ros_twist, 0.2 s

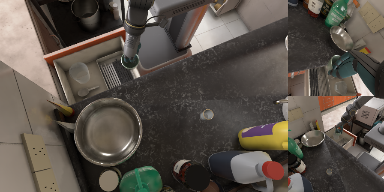R 346 341 337, -13 -8 -99, 76 63 -15, 0, tips 15 27 106, 16 37 98, 4 36 95. Camera 472 628 950, -15 -22 -96, -91 42 5

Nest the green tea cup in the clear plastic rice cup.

twist: {linear: {x: 0.181, y: -0.131, z: -0.081}, angular: {x: -0.05, y: 0.09, z: -0.51}}
gripper: {position: 0.000}
thumb: {thumb_x: 0.000, thumb_y: 0.000, thumb_z: 0.000}
index: {index_x: 0.000, index_y: 0.000, index_z: 0.000}
middle: {middle_x: 0.000, middle_y: 0.000, middle_z: 0.000}
